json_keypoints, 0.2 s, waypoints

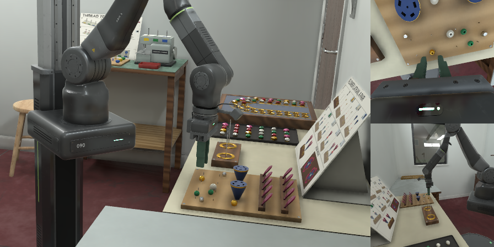R 523 118 58, 0 0 -100, 59 -80 0, 25. Base. Camera 1569 -739 538, -77 58 -27, 59 81 6
{"arm": {"points": [522.2, 118.6, 177.7, 509.2, 136.5, 57.6, 536.1, 100.1, 57.8]}, "base": [0.0, 0.0, 0.000]}

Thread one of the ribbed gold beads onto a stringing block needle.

{"arm": {"points": [521.8, 120.2, 178.3, 502.4, 130.9, 58.2, 542.0, 109.1, 58.4]}, "base": [0.1, -0.1, 0.000]}
